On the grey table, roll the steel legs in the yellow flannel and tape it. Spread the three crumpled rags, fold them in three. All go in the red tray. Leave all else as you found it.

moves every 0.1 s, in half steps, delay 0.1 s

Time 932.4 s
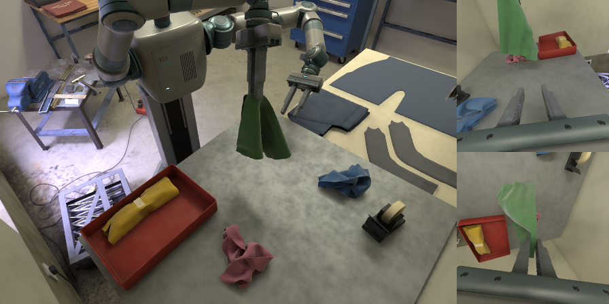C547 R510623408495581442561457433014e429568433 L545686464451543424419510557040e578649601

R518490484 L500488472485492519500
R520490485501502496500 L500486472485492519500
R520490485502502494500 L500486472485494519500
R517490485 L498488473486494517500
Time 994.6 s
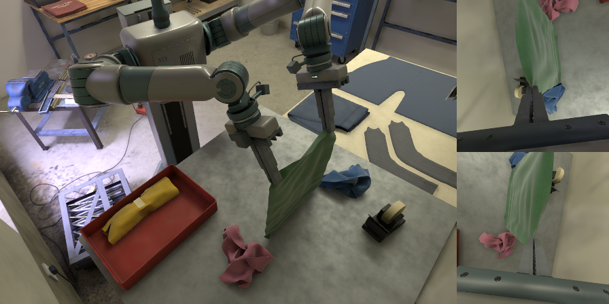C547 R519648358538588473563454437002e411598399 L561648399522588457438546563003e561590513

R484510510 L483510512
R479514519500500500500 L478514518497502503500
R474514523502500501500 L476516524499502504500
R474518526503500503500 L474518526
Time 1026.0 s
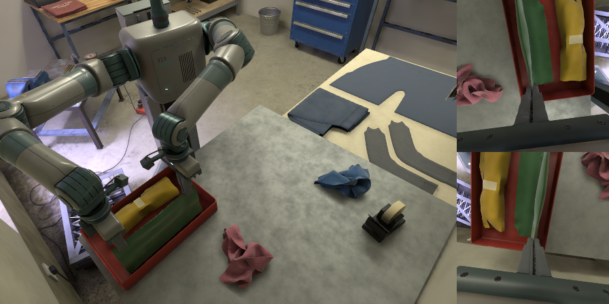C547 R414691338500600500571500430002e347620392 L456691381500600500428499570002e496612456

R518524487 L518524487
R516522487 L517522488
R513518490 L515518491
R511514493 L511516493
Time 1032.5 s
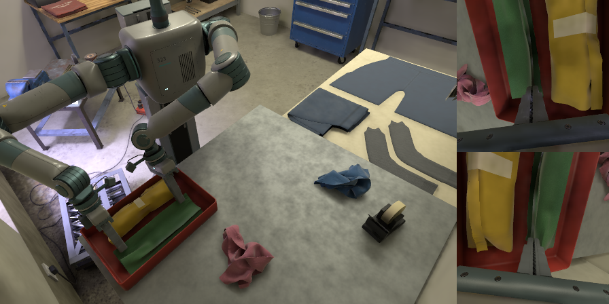C547 R403719349531590470565456437002e309640410 L445718392531590470435544563002e493627452

L500498503
hold
R500496503
R500498503500500500490 L500500503498500499490
R499500504498500499500 L500502503
R499502504498500499510 L500504503497500497510
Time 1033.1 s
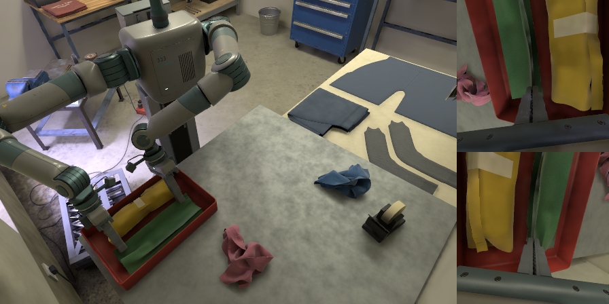C547 R403719349531590469564456437002e309640410 L445718392532590470435544563002e493628452

R498502506497500497505 L499504504497500497505
R499498504
R498494506498500499508 L499496507498500499508
R499492504500500500512 L499492504500500500512
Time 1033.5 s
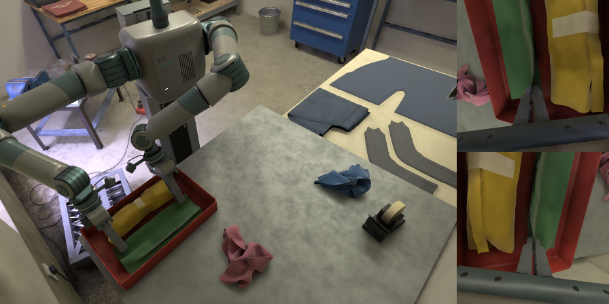C547 R403719350532589468564455438005e308641411 L445719392533589468436546562005e492628452

R499492504502500501500 L498492506502500501500
R498492506503500503503 L498492506503500503503
R497492507503500503500 L497494507502500504500
R495490509503500503500 L497492507503500505500
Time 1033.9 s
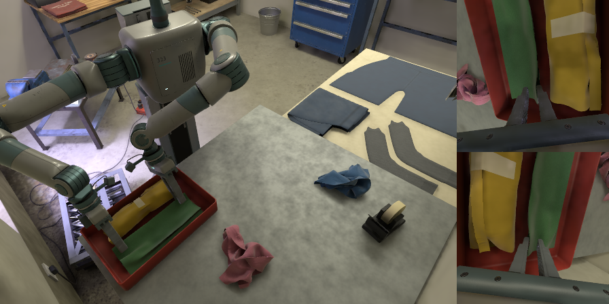C547 R403718350532590469564456438020e308641411 L444719393532589469436545562020e492627452

R492490509505500504500 L494490508503500505500
R492486509505500507500 L492486509505500507500
R494484508505500507500 L492484509505500507500
R495478509507500508500 L495478509507500508500
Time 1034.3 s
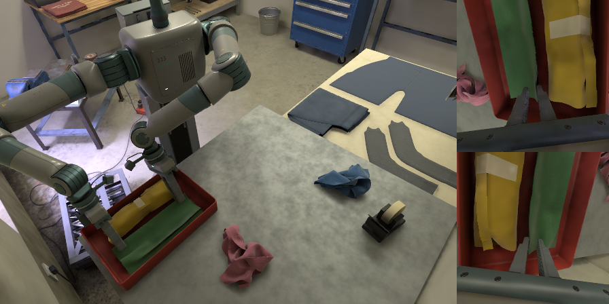C547 R402717351530591471565459436020e308640411 L443717394530591471435542563020e494627453

R497472507508500509500 L497472507508500509500
R498466506511500512500 L498466506510500510500
R499460504512500514500 L499462504513500513500
R502456501515500517500e542468470 L502458501516500515500
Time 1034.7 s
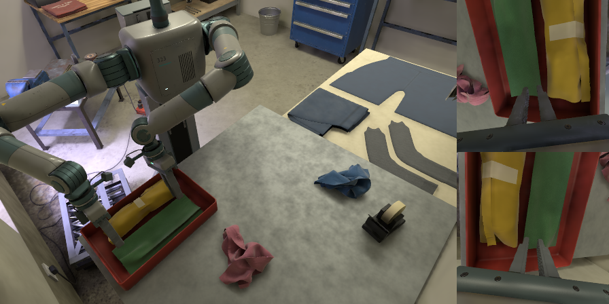C547 R401713352526594476567465435020e310639410 L442714395525593475433535565020e496626453

R506454499515500517500e546466468 L507456498515500517500
R509456495515500517500e553462466 L508458496515500517500
R511460493516500515500 L512460492513500516500
R513462490514500514500 L513462490514500514500
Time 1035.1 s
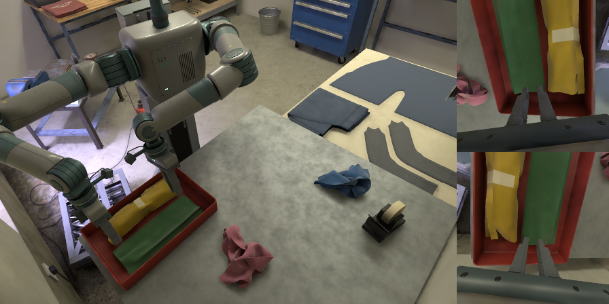C547 R402706351516598485570478432020e319632404 L443706394516598484430522568020e501625454

R514464488514500514500 L516464487514500514500
R517466488512500514500 L517468488513500513500
R516472490508500512500 L513472490510500510500
R512480494507500508500 L512480494507500508500
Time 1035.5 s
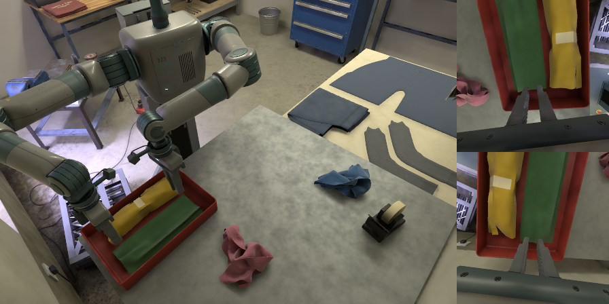C547 R404701349509599492571488431020e326628400 L445701392509599492429512569020e503625454

R506488499
hold
R499496502
hold
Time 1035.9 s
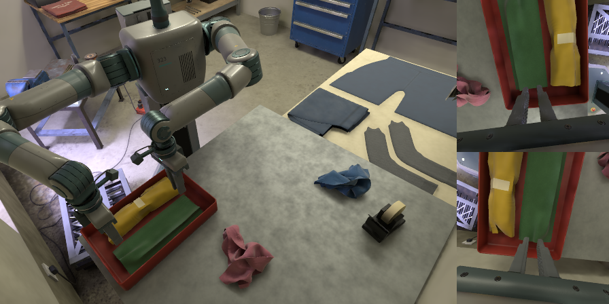C547 R405699348506600495571493430020e330626398 L447699391505600495429507570020e503626455

hold
R502496501499494502503 L502498501500504500503
R501496498499488502505 L503498503500512500505
R503496497499480502500 L506496502501520498500
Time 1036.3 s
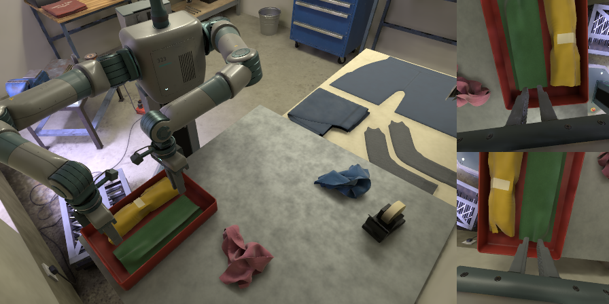C547 R405699348506600495572493431021e330626398 L447699391505600495429507570023e503626455

R501496496496472502500 L509496502501528498500
R504494495496468502500 L510494500501532498500
R502494494496466502505 L510494500501536498505
R502494494497466503500 L510494500500536497500
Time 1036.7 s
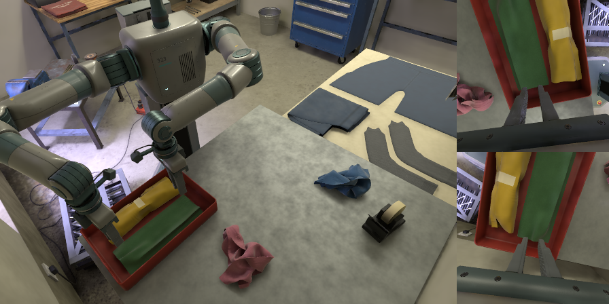C547 R405698347505600495581493442025e330626397 L448699390505600495439507579025e504626455

R502496494499468502500 L510496500501536496500
R504496495497468500500 L510496500501534496500
R504496495497468500505e508496496 L510496498503534497505
R504494495496466502500 L510496498501534498500
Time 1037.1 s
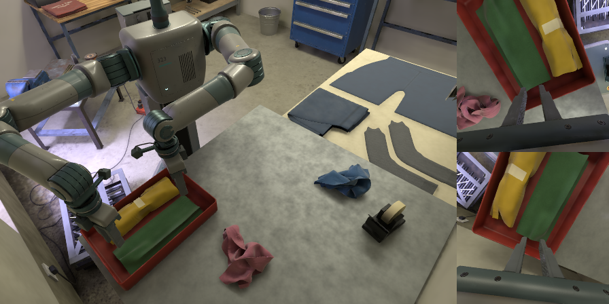C547 R406698345505600495591493458030e331627397 L449698390506600494457508590030e505626455

R505494497496466502500 L510496498501534498500
R505496497496466502500 L508496499501536498500
R505496497496466502506 L508496499501536498506
R505496497496466502500 L508496496501536498500
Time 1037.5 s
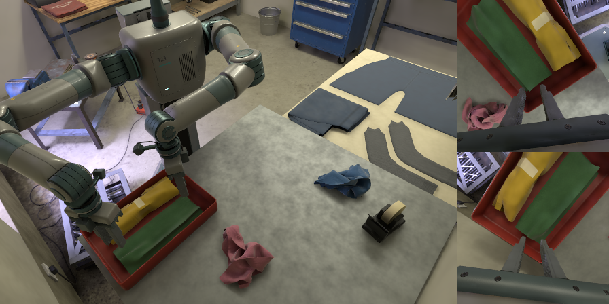C547 R406698344506600494597493477035e332626397 L451698389506600494476507597035e506626455

R507496498496466502506 L508496496501536496506
R510496498496464502500 L508496496501536496500
R510496498496464502505 L508498496501536496505
R510498498494462501500 L508498493501536496500
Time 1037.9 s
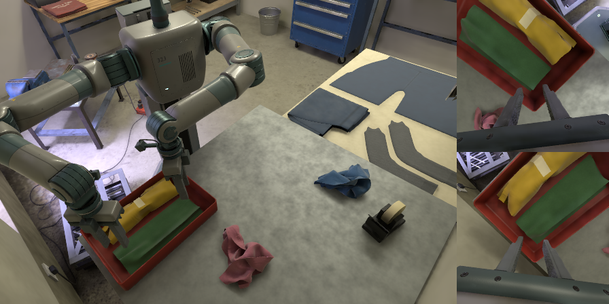C547 R407697343506600493600494497047e333626396 L452698388506600494497506600047e506627455

R511500499494462501505 L506500492501538496506
R513502500494462501500 L505500491499538494500
R514502501494462501506e511496496 L505502491499538494505
R516504503494462501500e511496496 L503506490499538494500
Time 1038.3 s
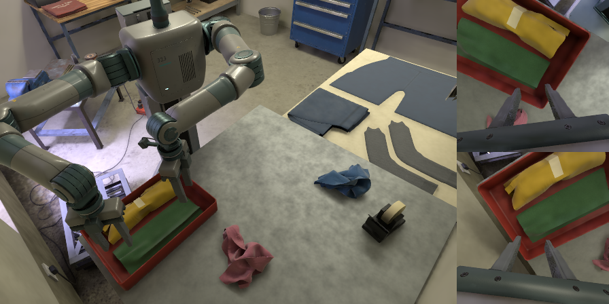C547 R409698342507599491597495522063e334627396 L453698386508599493521506598063e505627455

R516504503494464501505e512500494 L503508490501538496505
R517508504494464501500 L500510487501538496500
R519512505494464501504 L498512486501536496504
R521516506496464502500 L496516486501534496500
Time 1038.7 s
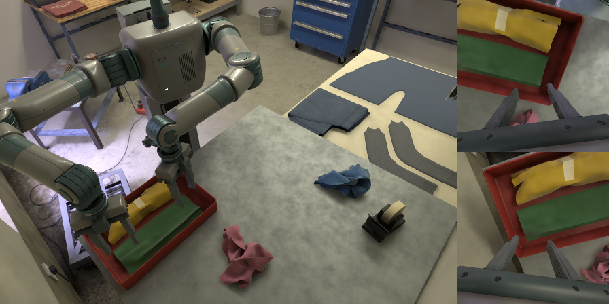C547 R412699342509599490592496540068e334627395 L454699384509599491540504592068e504628454

R522518508496466502500 L496518486501532496500
R522520508496470502500 L494522485501528496500
R522524510496472502504 L493524484501524496504
R520526511496474502500 L493526484503522497500
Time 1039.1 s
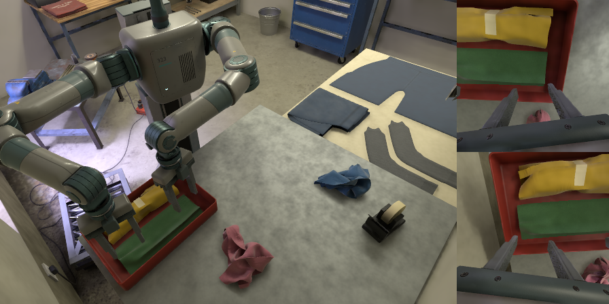C547 R415702343510599490582498557072e336628394 L453702381509599491557502582072e501631453

R520528511499474502500 L491528485501522498500
R517528508499478502500 L493530489501518498500
R512530507499482502500 L495530493501514498500
R506530505 L498530496
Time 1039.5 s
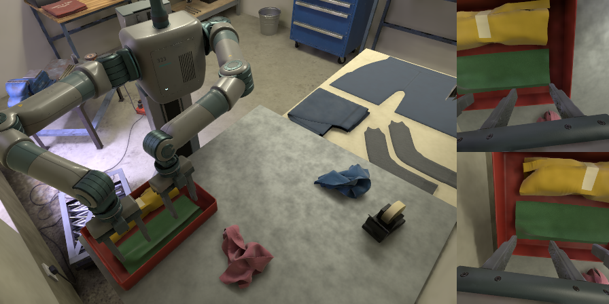C547 R419708344510599490572500570076e339630393 L451708378510599491567500574076e496635452

R502530504 L500530500500504500500
R500526503 L499528504
R500520503 L501520506
R500512503 L502512504
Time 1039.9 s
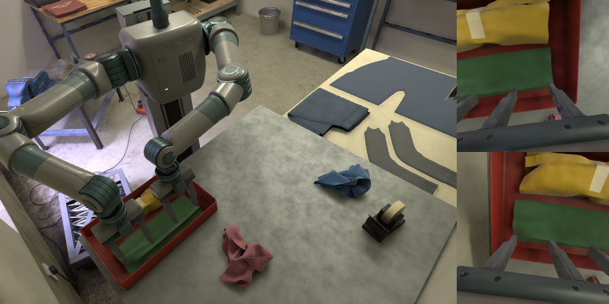C547 R419713344510599490569500572076e339632393 L451713377510599491569500572076e495638452

L502504504
hold
hold
hold
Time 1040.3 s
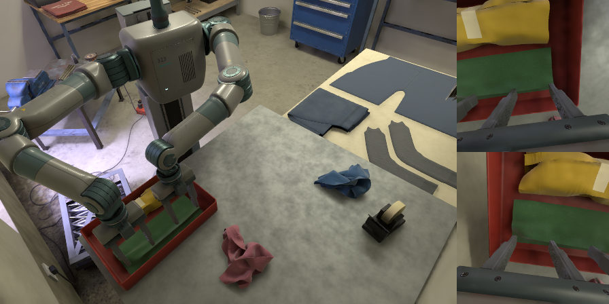C547 R419715344510599490570500572076e339633392 L451715377510599491569500572076e496639452

R500498503 L500500503
R500502503 L500502503
R500506503e507496498 L500506503
R500510503e508502496 L500510503498500499500
R500510503e508502496 L500512503
R500512503 L501512506
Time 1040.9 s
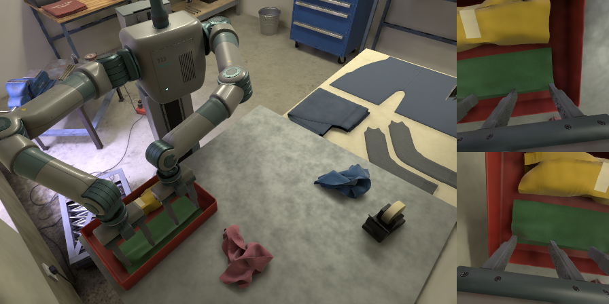C547 R419716344510599490570500572076e339633392 L451716377510599491569500572076e496640452

R500512503 L501512506
R500512503 L502512504
R499512504 L500512503
R497512503 L500512503
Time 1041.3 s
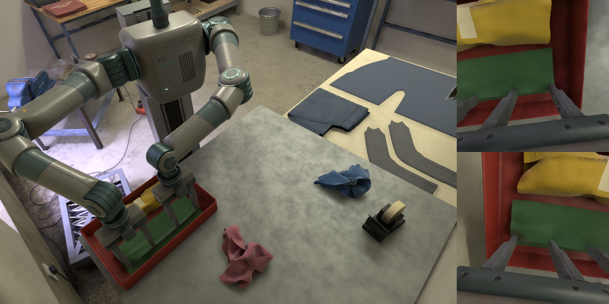C547 R419718344510599490570500572076e339633392 L451718377510599490569500572076e496641452

R499512504 L500512503
R500512503 L500512503
R500512503 L500512503
R500510503 L500512503
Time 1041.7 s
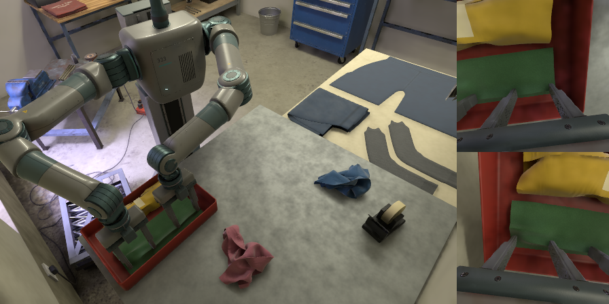C547 R419721344510599490570500572076e340635392 L451720377510599490569500572076e495642451

R500496503 L500498503
R502492501
hold
hold
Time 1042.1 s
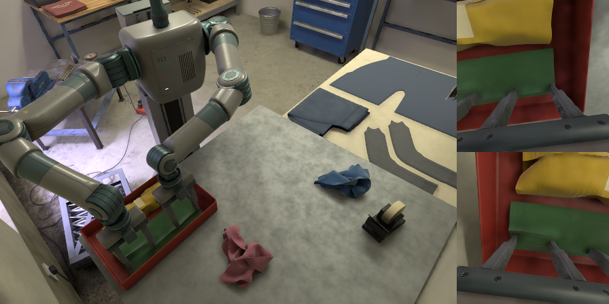C547 R419721344510599490570500572076e340635392 L451720377511599490569500572076e495642451

R500496503
hold
hold
R500500503
R502502501 L502502504
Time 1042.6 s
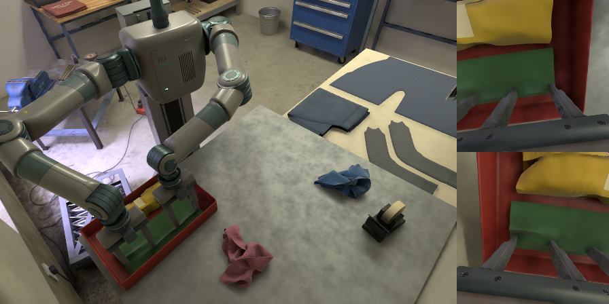C547 R419721344510599490570500572076e340635392 L451720377510599490569500572076e495642451

R502504501
R502506501
hold
hold
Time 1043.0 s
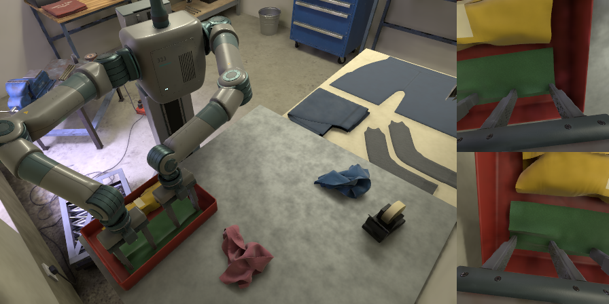C547 R419722344510599490570500572076e340635392 L451720377510599490569500572076e496642451

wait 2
R500488503 L499494502499502502500
R500476503 L499486502
R500460503502500501500 L499472502
R499448504 L500460503500500500497
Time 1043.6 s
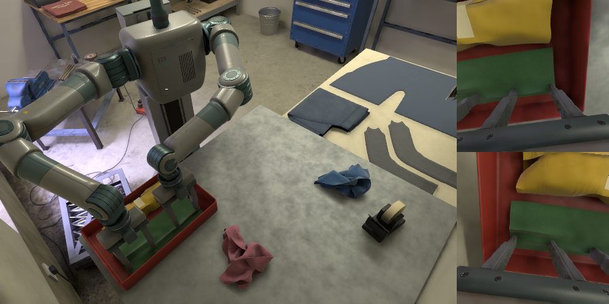C547 R419720344510599490570500572076e340634392 L451719377510599490570500572076e496641452

R499442504500500500500 L502450504498500499500
R500440503497502497495 L505448504497502497500
R502442501494502495500 L509448505495502496500
R504444501492502494496 L515448504492502494494
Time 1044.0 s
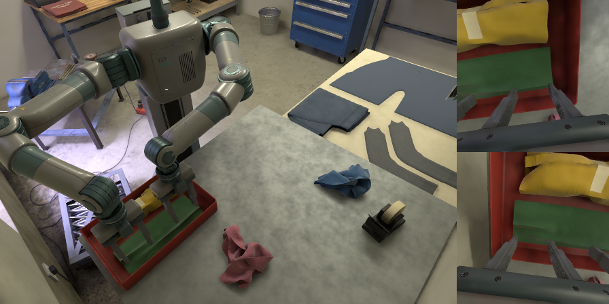C547 R419712344511599490570500571071e339632393 L451712377511599489570500571073e496637452

R507446498491502492500 L522446505492502491500
R512448494492502491495 L527448504492502491495
R519450489492502491500e500482503 L535448505492502491500
R528452484490500490496 L540452504490502490496
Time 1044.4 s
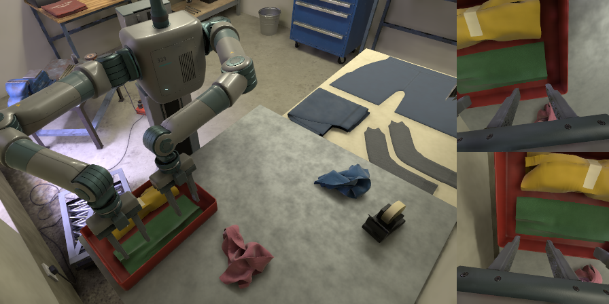C547 R420703343515598485571500571061e336630394 L455704377515598484571500570062e499631453

R536454478489500488500 L549452503489500488500
R545456472487500487496 L554456503487500487496
R550456466486500486500 L560456502486500486500
R554460464486500486500 L561460500486500486500
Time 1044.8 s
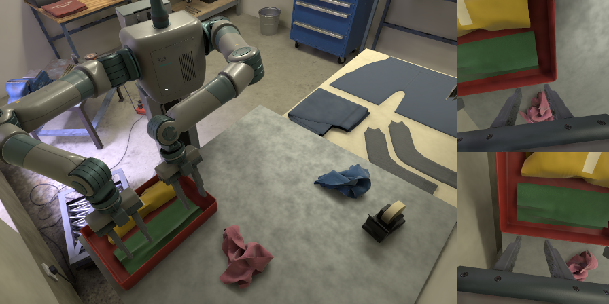C547 R426696339521595479571500571053e337627394 L463696377521595478571500570054e505625455

R552464467487500487500 L554466500489500488500
R541472474490500490500 L543474501492500491500
R525482484 L527484501495500493500
R512490494495500496497 L513490503498500496497
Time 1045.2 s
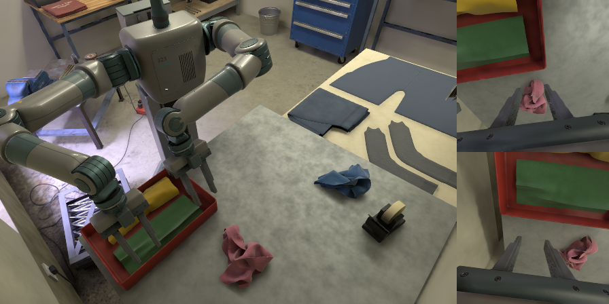C547 R434691333527592473571500571053e340626393 L471691377527592472572500570054e510620458

hold
L500496503
hold
hold
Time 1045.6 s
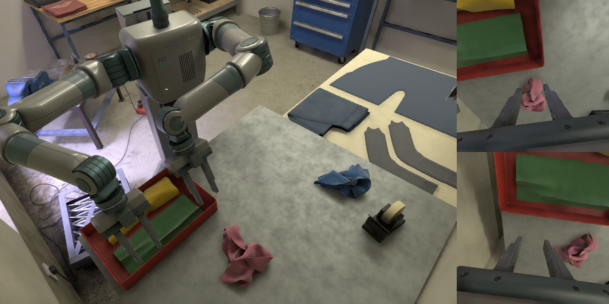C547 R435690332529591471571500571050e341626393 L472690377528591471572500570051e511619458

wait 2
R503496503503506500500 L505498504
R507496501504512498500 L511498506499504502497
R515496497508522496500 L518496509499506502500
R519498495509528495497 L524496512499510502500
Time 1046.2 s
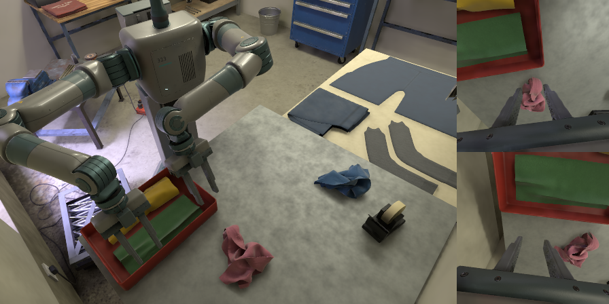C547 R435690332528592471573499569050e341626392 L472690377528591471572500570051e512619458

R522496495512534494500 L526494513502510501500
R522498495512536494500 L526494513502510501500
R522498495512536494500e539490490 L526494513502510501500
R522498495512536494497 L526496513502510501496
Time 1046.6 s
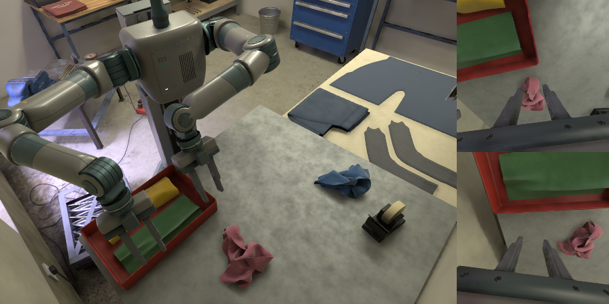C547 R439690331526593473585492552047e348625390 L477690378526592470576500565048e519618461

R524496496511534493500 L526496513500512500500
R524496496512534492500 L525498510502512501500
R524500496512534492500 L525498510502510501500
R524500496512536494496 L525498510502510501497
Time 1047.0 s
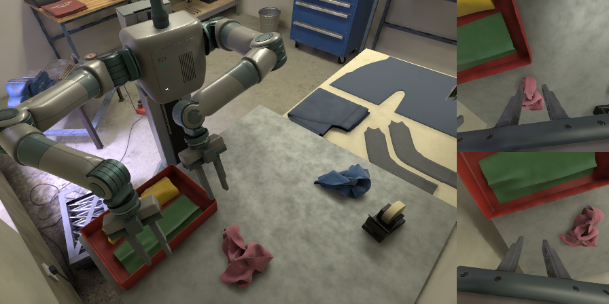C547 R442690330524594474592486536044e352624389 L481690379523592468580500560044e523618463

R527500496512536494500 L525498510500510500500
R527500496512536494500 L525498510500510500500
R525500497512534494500 L524500509502512501500
R525502497511534493500 L525500507502510501500
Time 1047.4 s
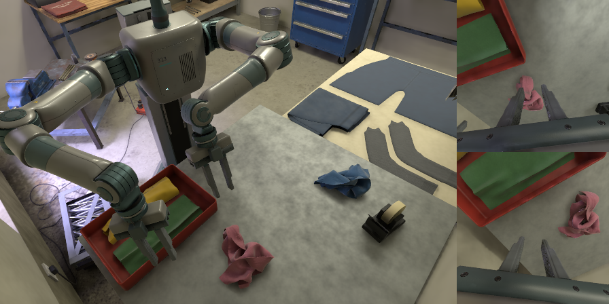C547 R446690328523594476597481515040e358624388 L485690380521592468583500556041e528618465

R525502497511536493500 L523502506502512501500
R528504497511538493497 L525502504500512500497
R527504496512542494500 L523502503498514499500
R528504497511544496500e551498494 L523504503497514500500
